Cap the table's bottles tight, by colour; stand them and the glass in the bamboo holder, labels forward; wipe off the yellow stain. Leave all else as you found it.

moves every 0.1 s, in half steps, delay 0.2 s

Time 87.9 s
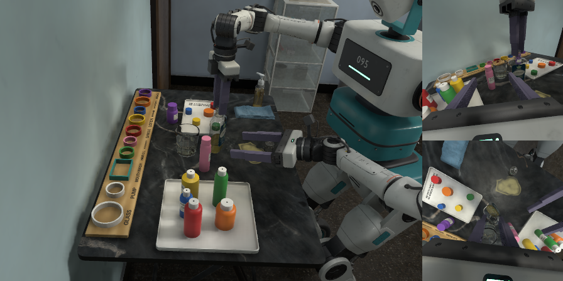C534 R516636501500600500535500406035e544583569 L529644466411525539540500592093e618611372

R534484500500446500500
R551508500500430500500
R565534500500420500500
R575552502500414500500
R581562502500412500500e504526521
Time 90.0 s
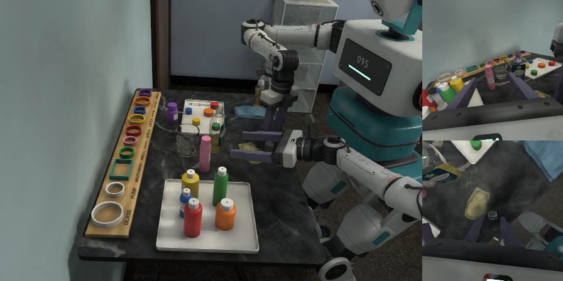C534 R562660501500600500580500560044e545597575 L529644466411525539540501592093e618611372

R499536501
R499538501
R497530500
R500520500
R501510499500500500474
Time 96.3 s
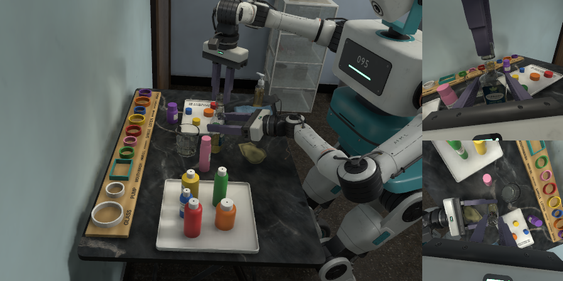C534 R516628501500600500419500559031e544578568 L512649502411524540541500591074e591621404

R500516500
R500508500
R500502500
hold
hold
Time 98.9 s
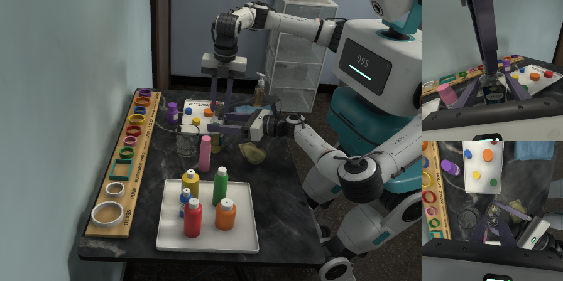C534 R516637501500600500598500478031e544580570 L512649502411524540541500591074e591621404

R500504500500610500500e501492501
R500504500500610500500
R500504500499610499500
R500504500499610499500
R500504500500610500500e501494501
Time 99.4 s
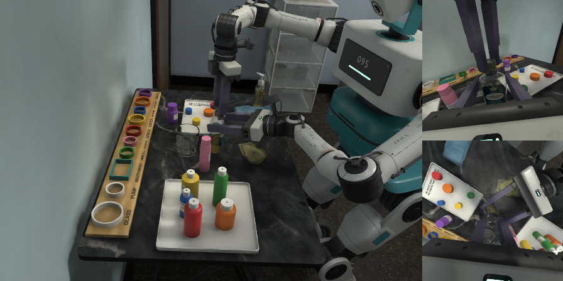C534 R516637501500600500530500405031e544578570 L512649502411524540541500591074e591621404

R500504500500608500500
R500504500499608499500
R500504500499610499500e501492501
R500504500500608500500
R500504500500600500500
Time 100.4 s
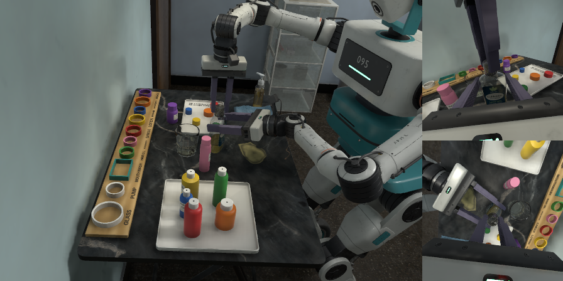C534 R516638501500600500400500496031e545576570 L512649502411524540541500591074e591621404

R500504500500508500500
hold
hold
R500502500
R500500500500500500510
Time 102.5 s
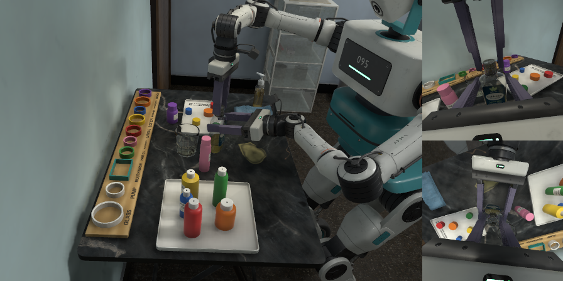C534 R516637501500600500457500410039e544578570 L512649502411524540541500591074e591621404

hold
hold
hold
R500500500500504500500
R500502500500524500500e500492497
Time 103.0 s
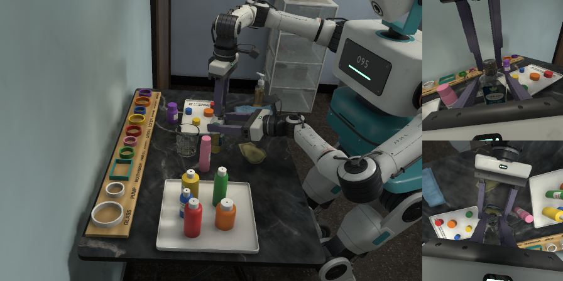C534 R516637501500600500462500408031e544578570 L512649502411524540541500591074e591621404

R500502500500544500500
R500502500500548500500
R500502500500544500500
R500502500500538500500
R500502500500530500500
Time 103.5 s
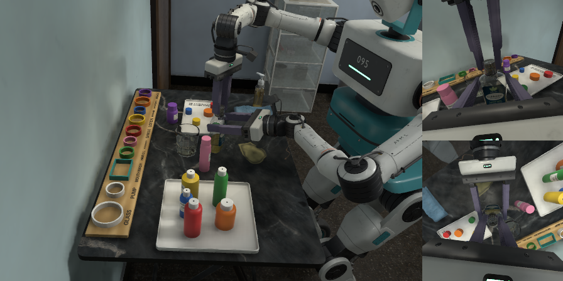C534 R516637501500600500436500424031e545577570 L512649502411524540541500591074e591621404

R500502500500526500500
R500502500500526500500
R500502500500526500500
R500502500500524500500
R500500500500498500500 L500500500500500500500
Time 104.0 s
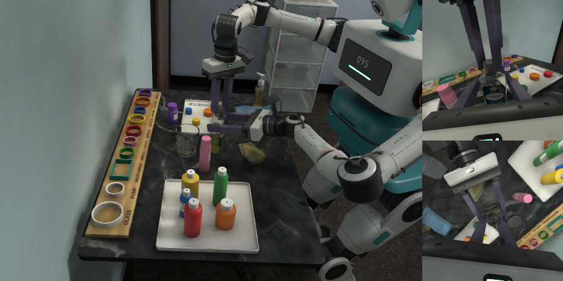C534 R517637501500600500417500444031e545577570 L512649503412524541542500591074e591621404

hold
hold
hold
hold
L500500500500500500519
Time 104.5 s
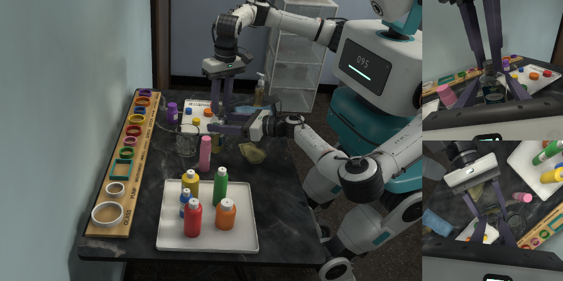C534 R517637501500600500417500444031e545577570 L512649503412524541543500590074e591621403

hold
hold
hold
hold
hold
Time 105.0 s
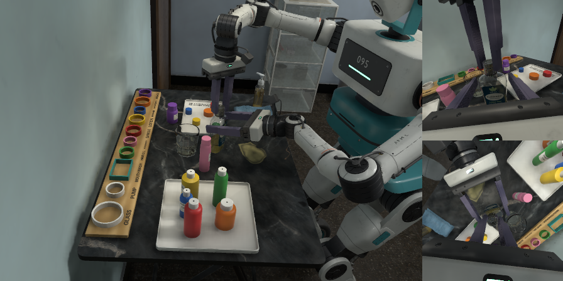C534 R517637501500600500417500444031e545577570 L512649503412524541543500590093e591621403

hold
L506498497
L516496493
L530492487
L542490477
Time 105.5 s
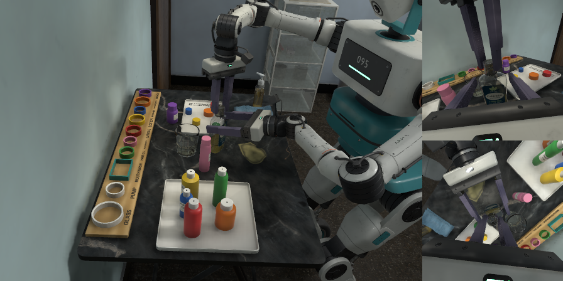C534 R517637501500600500417500444031e545577570 L513649502412524541543500590093e591621403

L550488465500498500500
L548486452500496500460
L533488431500494500460
L516494405500492500460
R500498500 L504496385500490500460
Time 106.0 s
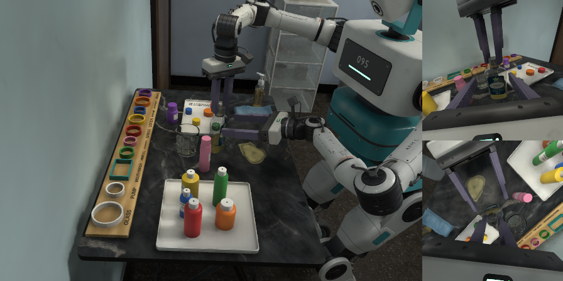C534 R517637501500600500417500444031e545577570 L525645493411524540541500591093e597620394

R500494500500502500500 L497496376500490500500
R500492500500512500500 L495496373500488500500
R499496499500524500500 L495498373500486500500
R499502499500522500500 L495500376500488500500e581464451
R500506500 L495502378500488500500e578466459
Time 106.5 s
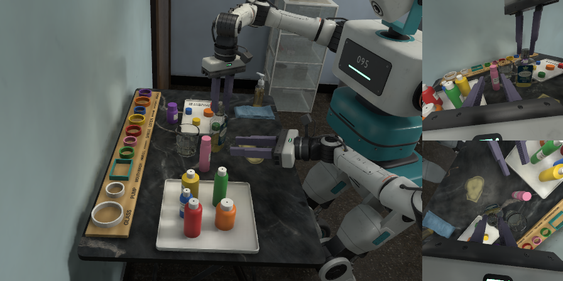C534 R517637501500600500414500450031e545577570 L526644460408524531532500595047e617613374

L496512397500488500500e562482475
L497524424500490500500e544494485
R500500500 L497526455500492500500
L500524480
L500514494
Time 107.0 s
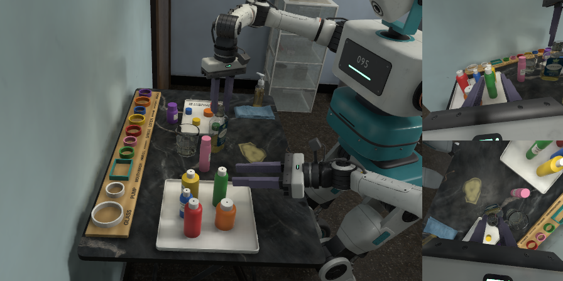C534 R517637501500600500410500456031e545577570 L525647433406524522523500597047e635607364

L500506500500498500500
hold
hold
L493500501
R500500500500500500510 L483502503
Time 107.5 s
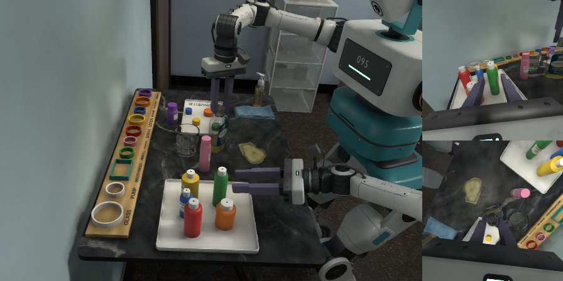C534 R517637501500600500410500456031e544577570 L525650431405524520520500598047e636608365

L469504506
L460506508
L459510510
L463510508
L472506506
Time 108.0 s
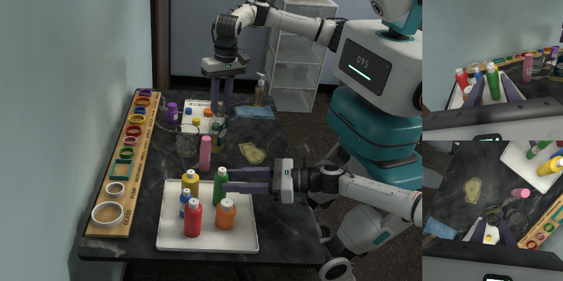C534 R517637501500600500410500456038e544577570 L518651432405524520520500598047e631610366

L483504503500500500477
L493502501
hold
L500500500
hold
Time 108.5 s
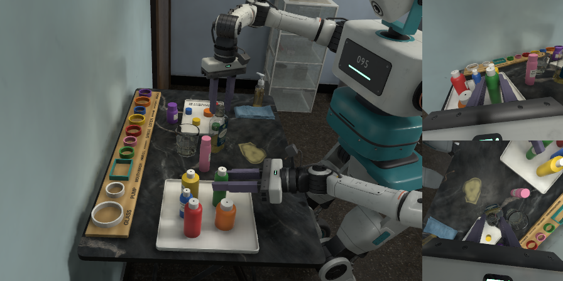C534 R517637501500600500410500456041e544577570 L512653433405524520520500598035e625612369

R500492500 L500494500
R500482503500498500500 L500486503
R500470511500492500500 L499474518
R500464523500480500500 L500468540
R500474545500460500500 L500472568
R501494564500440500500e517500557 L500478588
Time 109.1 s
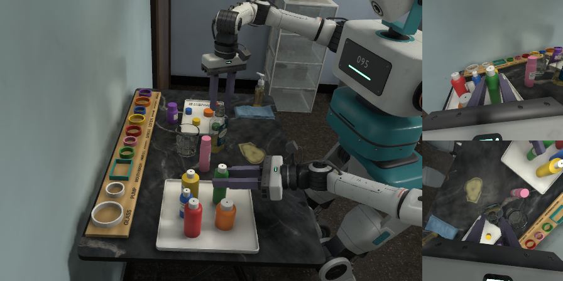C534 R517634502500600500411500454041e545576571 L512650435405524520520500598034e624610369

R500526571500426500500 L500486593
R500552568501416499500 L498496586e439516547
R501576558501412499500 L500516562e459520538
R500588548500412500500 L500532534
R500586542500418500500 L500538514
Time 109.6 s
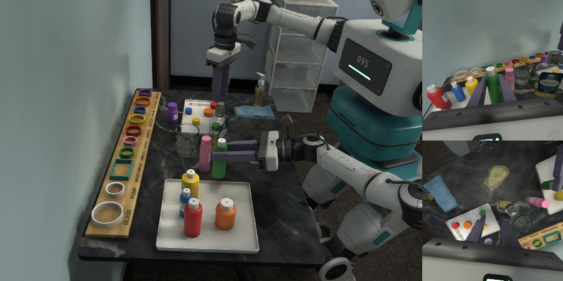C534 R517636518500600500452500412041e549579585 L512645457405524520520500598034e609613378

R500576537500428500500 L501534504
R500556525501448501500 L501522501
R500534514501468501500 L500512500
R501514507500486500500
R500504503500496500500
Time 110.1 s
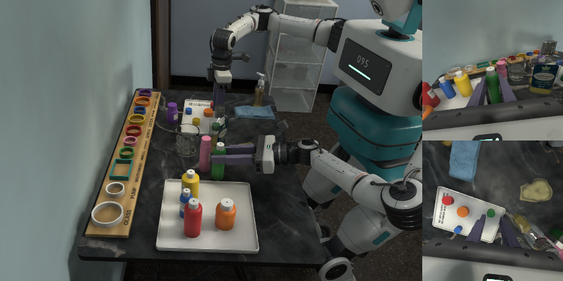C534 R516657529500600500520500402041e553589594 L512653462405524520520500598034e607619383

hold
hold
R499506501
R499514501
R500524500
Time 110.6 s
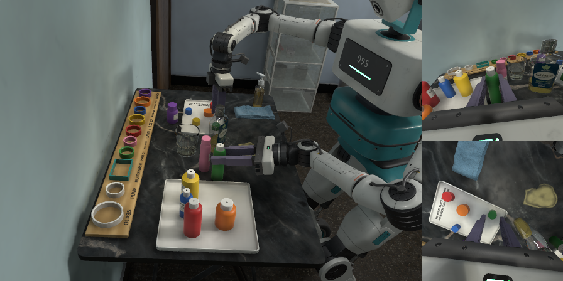C534 R517659530500600500527500404041e554590595 L512654462405524520520500598034e607619383

R501534501e500508500
R501536501e500506500
R500532500
R500524500
R500516500500500500476
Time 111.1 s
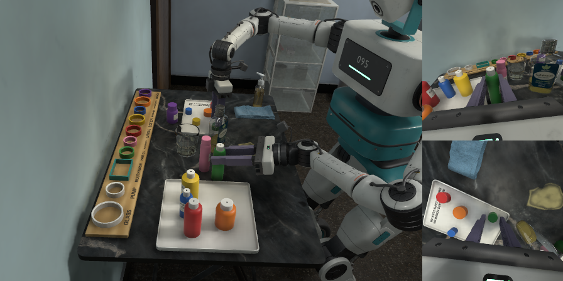C534 R517667530500600500527500404041e554591595 L512654462405524520520500598034e607619383

hold
hold
hold
hold
hold
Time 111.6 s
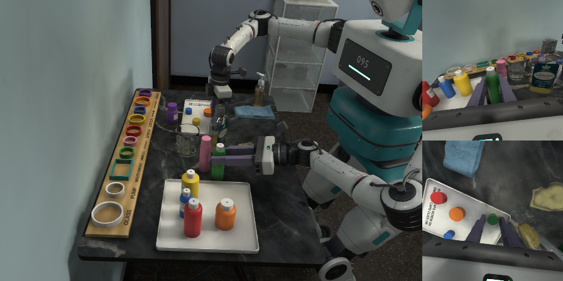C534 R517670530500600500527500404041e554593594 L512654462405524520520500598034e607619383

R500498500
R500492500
R500482500500498500500
R500466500500490500500
R500450500500478500500
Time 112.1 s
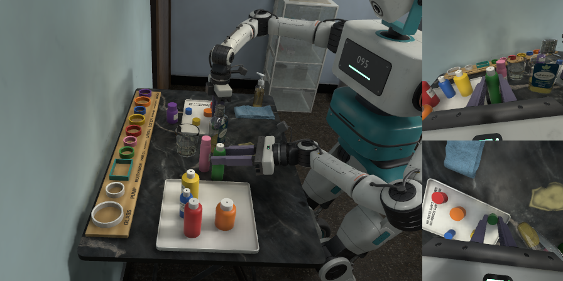C534 R517669530500600500527500404029e554593595 L512654462405524520520500598034e607619383

R500434500500458500500
R500426500501438499500
R500422500501424499500e499464496
R501422499501416499500
R501426493500412500500
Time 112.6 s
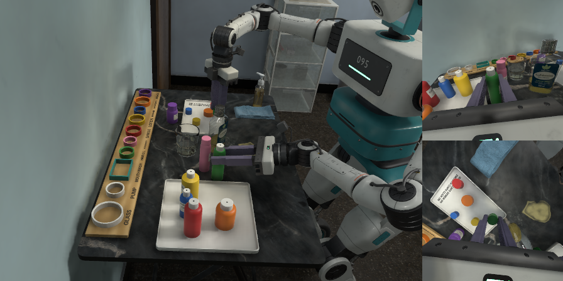C534 R517652530500600500562500422029e554588595 L512654462405524520520500598034e607619383

R500432483500410500500
R499440467501412501500
R500452452501412501500
R503460438500412500500e476476445
R503464429500412500500e477476441
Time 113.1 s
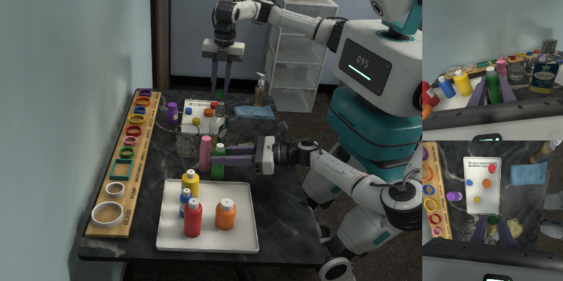C534 R517635526500600500599500486029e552580591 L512654462405524520520500598034e607619383

R502466428500412500500e477482435
R502468428500412500500e482484436
R502472428500412500500
R502478428499412501500
R502494428499412501500
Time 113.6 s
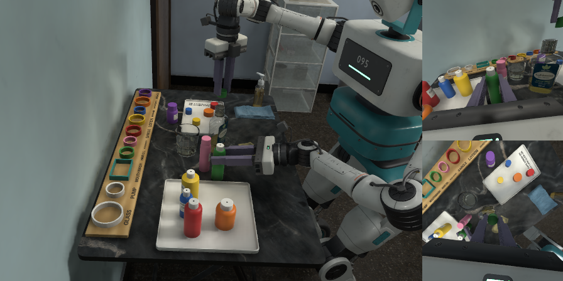C534 R518624505500600501570499571029e546575574 L512654462405524520520500598034e607619383

R502510428500412500500
R500524426500412500500e494508435
R502530425499412501500e497510438
R502532428499410501500e500512438
R502532428499412501500e503512435
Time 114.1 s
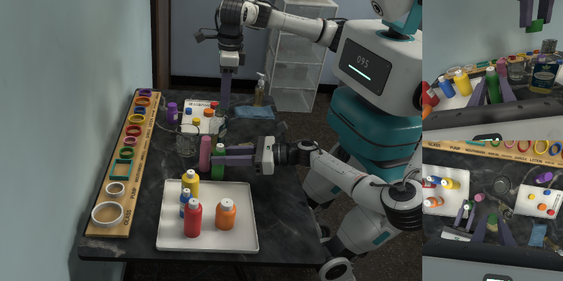C534 R518625485501600501493499600029e543575555 L512654462405524520520500598034e607619383

R502530434500420500500e507512439
R501526442500430500500
R500518458497448500500
R500510475497468500500
R499504490499486501500
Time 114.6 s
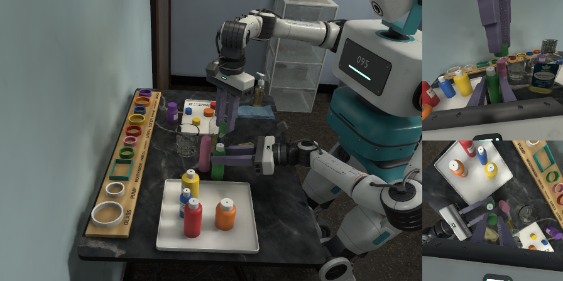C534 R519633467500600501427500568029e545578537 L512654462405524520520500598034e607619383

R500502497
R500500500500500500500
hold
hold
R494508494
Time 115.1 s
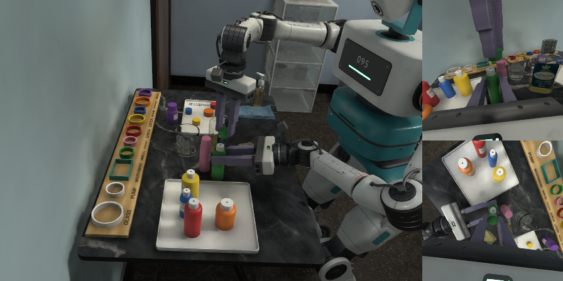C534 R519634465500600500421500561029e545579534 L512654462405524520520500598034e607619383

R490516487
R489520486
R490518487
R494518492
R499518496
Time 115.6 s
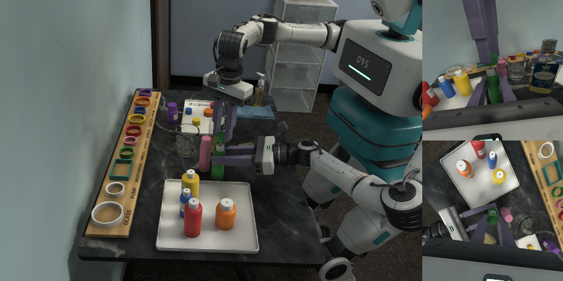C534 R517637462500600500421500561029e546580531 L512654462405524520520500598034e607619383

R499518499
R499518501
R500512500
hold
hold
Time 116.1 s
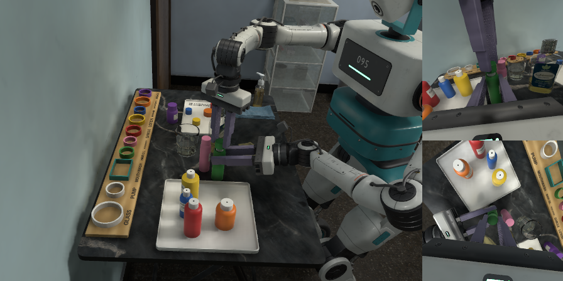C534 R516642461500600500421500561029e546583530 L512654462405524520520500598034e607619383

hold
R500506500
R500510500500504500500
R500508500500522500500
R500508500500548500500
R500508500500576500500e500498503
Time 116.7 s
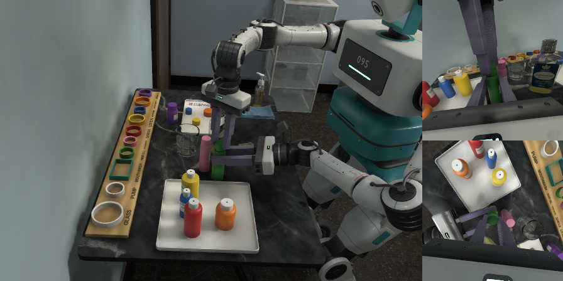C534 R516643461500600500423500564029e546584530 L512654462405524520520500598034e607619383

R500508500500598500500e500496503
R500508500500608500500
R500508500500610500500
R500508500500610500500
R500508500500610500500e500500503
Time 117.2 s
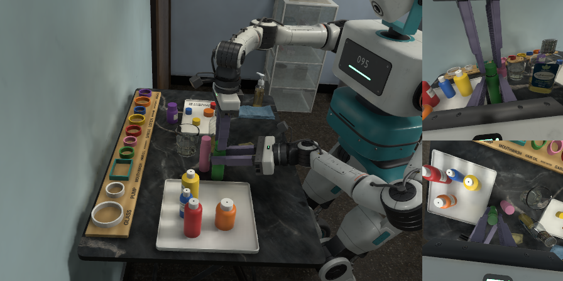C534 R516643461500600500494500600029e546583530 L512654462405524520520500598034e607619383

R500508500500610500500e500494500
R500508500500610500500
R499508499500610500500
R499508499500610500500
R499508499500610500500
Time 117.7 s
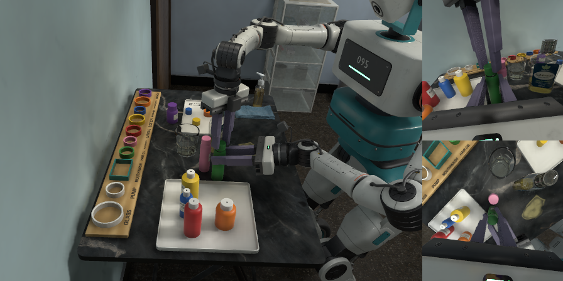C534 R516643461500600500583500555029e546583530 L512654462405524520520500598034e607619383

R499508499500610500500e500502500
R499508499500610500500e501494504 L500502500
R499508499499610501500
R499508499500610500500
R499508499500610500500
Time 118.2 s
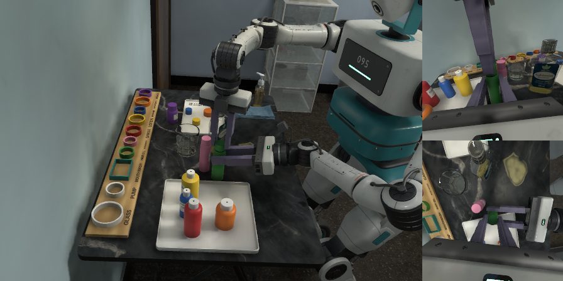C534 R516643461500600500590500456029e546583529 L512654462405524520520500598034e607619383

R499508499500610500500
R497508500500610500500e500502503
R497508500499610501500e499498507
R499508501499610501500e497500506
R497508500500610500500e500502500
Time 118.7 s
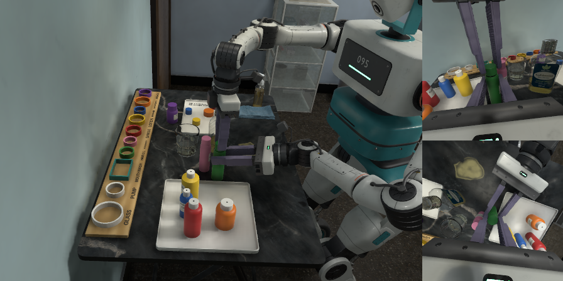C534 R516643461500600500508500400029e546583529 L512654462405524520520500598034e607619383

R497508500500610500500e500502500
R499508501500610500500e500504506
R499508501500608500500e500504506
R499508501500600500500e499504501
R499508501500590500500e499502499
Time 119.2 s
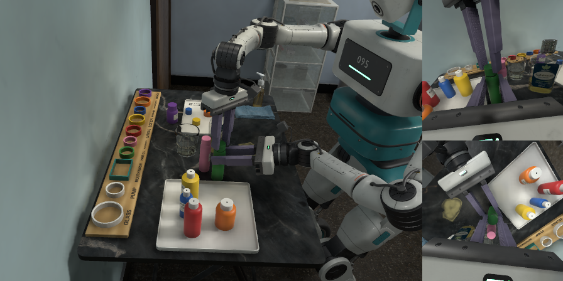C534 R516644461500600500418500442029e546583530 L512654462405524520520500598034e607619383

R499508501500570500500
R499506501500550500500
R499506501500530500500
R499506501500516500500
R499506501500508500500
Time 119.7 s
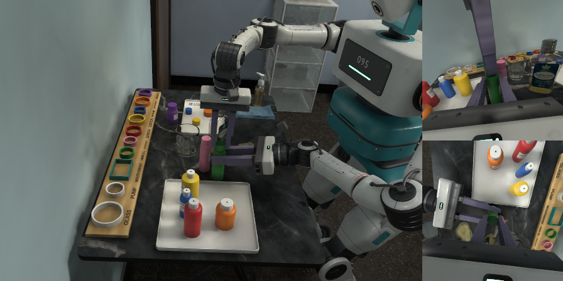C534 R516644461500600500400500505029e546583530 L512654462405524520520500598034e607619383

hold
hold
R500504500
R500500500500500500510
R500500500500500500509
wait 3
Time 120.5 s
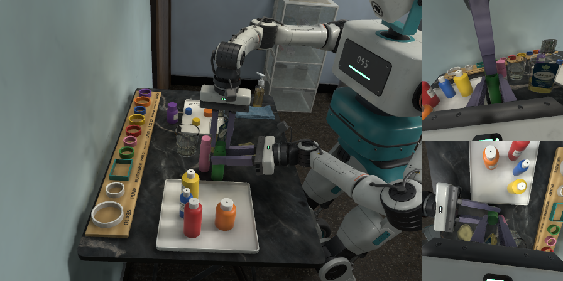C534 R517644461500600500400500510029e546583530 L512654462405524520520500598034e607619383

hold
R499500499500496500500
R499500499500478500500
R500500500500452500500
R500500500500424500500
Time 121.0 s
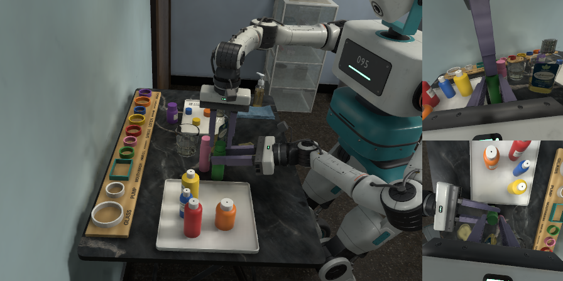C534 R516644461500600500400500506038e546583530 L512654462405524520520500598034e607619383

R500500500500402500500e500496500
R500500500500394500500
R499500501500392500500
R500502500500392500500
R500500500500392500500e500496500
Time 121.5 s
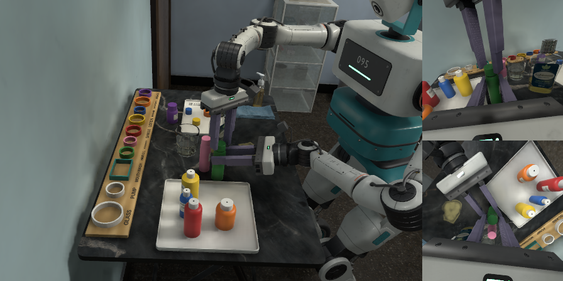C534 R516643461500600500428500431038e546583530 L512654462405524520520500598034e607619383

R500500500501392501500
R499500499501392501500
R500502500501390499500
R500500500501390499500e501500499
R500500500500392500500
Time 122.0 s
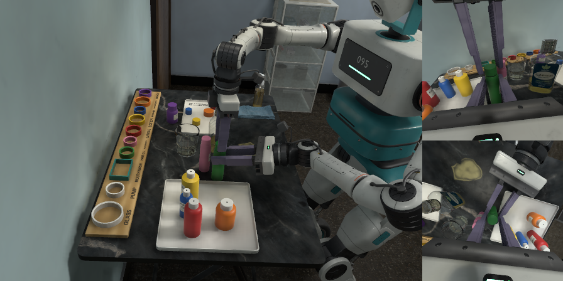C534 R516644461500600500523500403038e546583530 L512654462405524520520500598034e607619383

R500500500500392500500
R500502500500392500500e500496503
R500500500500392500500
R499498501500392500500
R500500500500394500500
